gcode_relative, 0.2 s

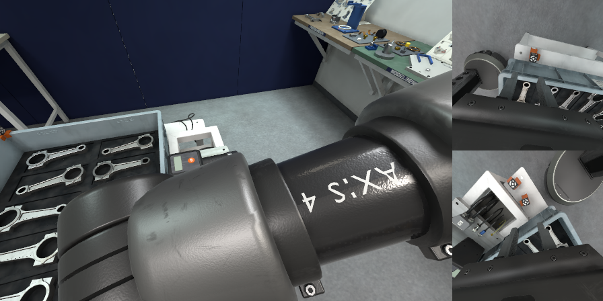R 444 -232 223, 0 0 -100, -81 58 0, 40. L 566 454 184, -3 -12 -99, 97 -22 0, 40. Base. Camera 389 -260 632, 59 -31 -75, -45 -89 1

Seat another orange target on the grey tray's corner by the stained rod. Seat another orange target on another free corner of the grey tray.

T1 G91 G1 X-3.0 Y-4.3 Z-20.6 A0.0 B0.0 C-16.8 S39.7
T2 G91 G1 X11.7 Y3.0 Z-34.6 A-2.7 B0.5 C0.9 S39.8
